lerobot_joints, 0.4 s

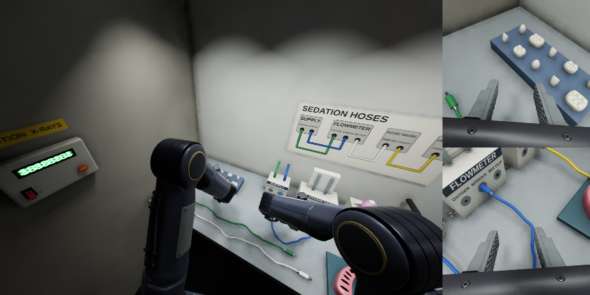R joints -44 50 -11 95 112 -64 125, 531 -71 139, 52 -55 -65, -73 -68 0, 45. L joints -21 32 -26 116 71 -42 136, 535 349 141, 58 59 -57, 71 -70 0, 45. Torso joints 539. Base. Camera 52 44 717, 74 41 -53, 48 -88 0
{"right_j1.pos": -44.0, "right_j2.pos": 50.4, "right_j3.pos": -11.3, "right_j4.pos": 95.4, "right_j5.pos": 112.2, "right_j6.pos": -63.9, "right_j7.pos": 125.2, "right_grip.pos": 41, "left_j1.pos": -20.5, "left_j2.pos": 31.8, "left_j3.pos": -26.1, "left_j4.pos": 115.8, "left_j5.pos": 71.2, "left_j6.pos": -41.6, "left_j7.pos": 136.5, "left_grip.pos": 41, "t1.pos": 538.7, "forward.pos": 0.0, "left.pos": 0.0, "turn_left.pos": 0.0}

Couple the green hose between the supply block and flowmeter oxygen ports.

{"right_j1.pos": -45.7, "right_j2.pos": 53.9, "right_j3.pos": -11.9, "right_j4.pos": 91.3, "right_j5.pos": 121.1, "right_j6.pos": -74.6, "right_j7.pos": 132.3, "right_grip.pos": 41, "left_j1.pos": -18.7, "left_j2.pos": 32.6, "left_j3.pos": -27.9, "left_j4.pos": 113.1, "left_j5.pos": 83.3, "left_j6.pos": -46.7, "left_j7.pos": 134.2, "left_grip.pos": 41, "t1.pos": 538.7, "forward.pos": 0.1, "left.pos": -0.3, "turn_left.pos": 0.0}
